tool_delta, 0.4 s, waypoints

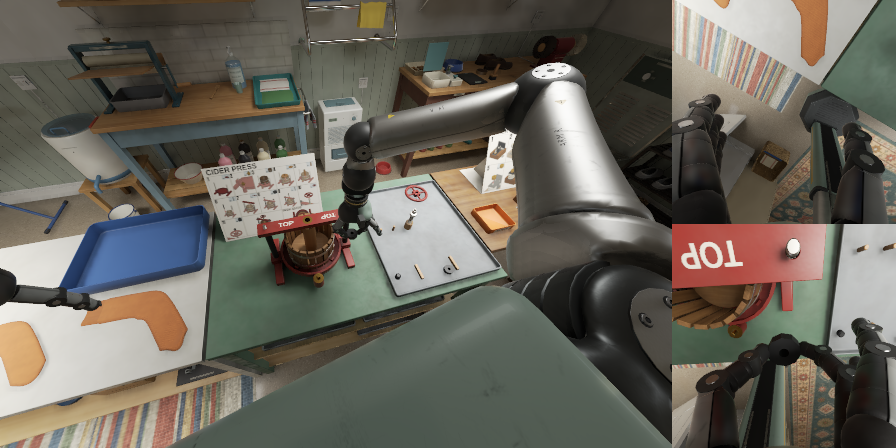R 57 562 400, 1 100 1, 96 -1 28, 28, tips 0 -23 144, 23 78 145, 0 22 146, -23 82 144. L -477 379 81, -16 98 -14, 77 21 60, 126, tips 0 76 145, 23 -74 147, 0 -74 147, -23 -74 147. Base. Head -24 52. Camera 1596, 1 79 61, 100 -1 0

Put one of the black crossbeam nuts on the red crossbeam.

R521404464501500452485t500518493i500500500m500473488r500500500 L499500500 B500500500
